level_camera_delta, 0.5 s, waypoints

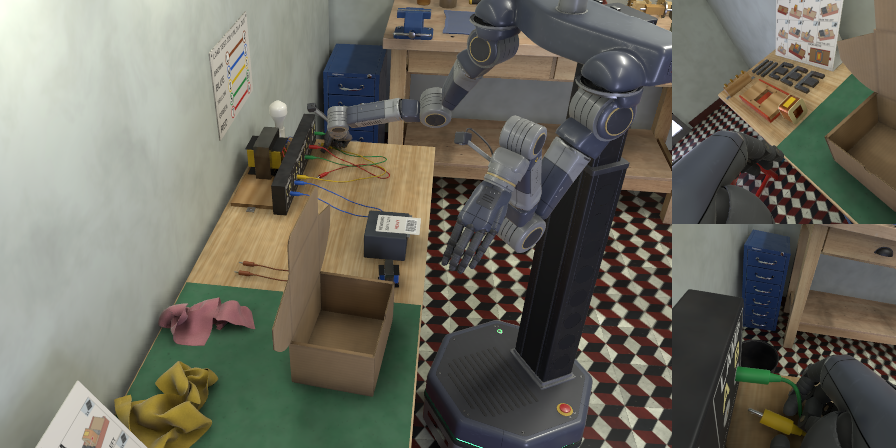R -43 1093 2007, -38 91 18, 44 0 90, 9, tips 18 30 106, 18 64 108, 6 44 75, -10 40 66, -22 39 59. L 234 783 1043, -19 98 11, 50 0 86, 96, tips 15 12 123, 21 -106 124, 4 -106 125, -13 -107 122, -28 -104 102. Base. Camera 1089, -1 57 82, 100 1 0

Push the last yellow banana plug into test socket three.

R500501500500500500492t500505500i501493500m500500499r500500500l500500500 L500500500
